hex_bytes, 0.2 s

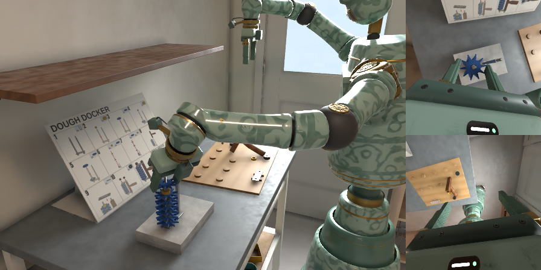R 189 191 1360, 0 100 0, 36 0 93, 110. L -93 391 699, -32 85 41, 79 0 62, 55. Base. Camera 552, 0 36 93, 100 1 0

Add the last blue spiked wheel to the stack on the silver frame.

8008008008008008000007DD7FE838800800800937800800800
